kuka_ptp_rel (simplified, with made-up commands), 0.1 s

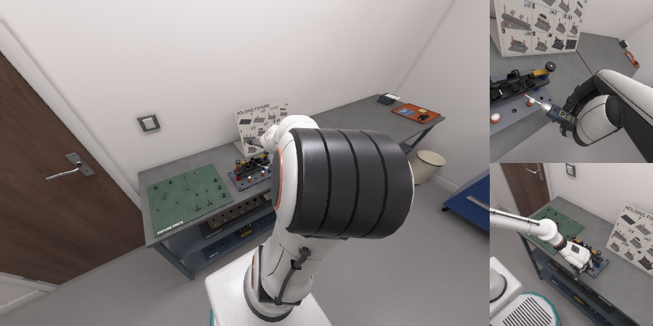R joints 32 -5 132 -48 34 49, 432 -296 143, -7 1 -100, 49 -87 -4, 22, tips 22 44 177, 34 87 178, 9 88 178, -15 61 79, -31 59 72. Torso joints 525. Base. Head -28 45. Camera 12 117 745, 63 -34 -70, -47 -88 0

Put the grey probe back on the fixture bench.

PTP_REL {A1 1.78, A2 0.72, A3 -0.36, A4 5.91, A5 -3.04, A6 -7.92}
GRIP(7.2)
